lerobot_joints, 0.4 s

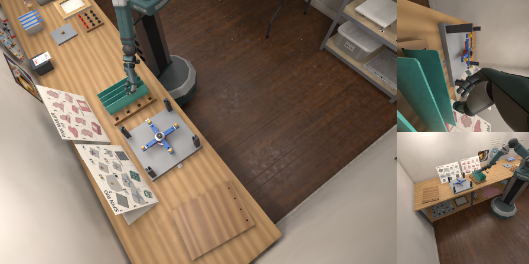R joints 63 49 102 -27 -59, 336 -602 949, -24 -67 -70, 94 -34 0, 19, tips 15 30 125, 24 64 125, 7 64 125. Torso joints 722. Base. Camera 1223 -987 2100, -30 31 -90, 82 56 -8
{"j1.pos": 63.5, "j2.pos": 49.3, "j3.pos": 101.9, "j4.pos": -27.0, "j5.pos": -59.4, "grip.pos": 20, "thumb_x.pos": 14.8, "thumb_y.pos": 29.7, "thumb_z.pos": 124.5, "index_x.pos": 23.8, "index_y.pos": 64.0, "index_z.pos": 125.3, "middle_x.pos": 6.5, "middle_y.pos": 64.3, "middle_z.pos": 125.3, "t1.pos": 722.3, "forward.pos": 0.0, "left.pos": 0.0, "turn_left.pos": 0.0}

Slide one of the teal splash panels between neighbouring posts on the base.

{"j1.pos": 63.5, "j2.pos": 51.0, "j3.pos": 100.9, "j4.pos": -27.7, "j5.pos": -59.3, "grip.pos": 21, "thumb_x.pos": 14.9, "thumb_y.pos": 29.1, "thumb_z.pos": 124.6, "index_x.pos": 23.8, "index_y.pos": 64.1, "index_z.pos": 125.0, "middle_x.pos": 7.0, "middle_y.pos": 64.7, "middle_z.pos": 125.4, "t1.pos": 722.3, "forward.pos": 0.0, "left.pos": 0.0, "turn_left.pos": 0.0}
